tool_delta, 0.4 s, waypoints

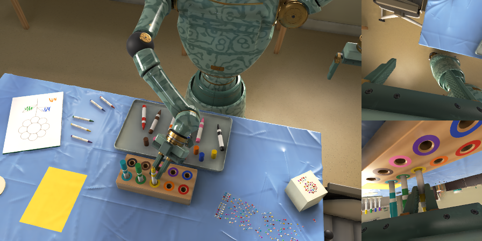R -76 945 488, -50 60 -63, 79 0 -62, 14. L 548 743 726, 0 100 0, -97 0 23, 110. Base. Camera 1046, 0 80 60, 100 -1 0

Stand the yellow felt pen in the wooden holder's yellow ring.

R517500513499500501516 L499500500500500500500 B500500500
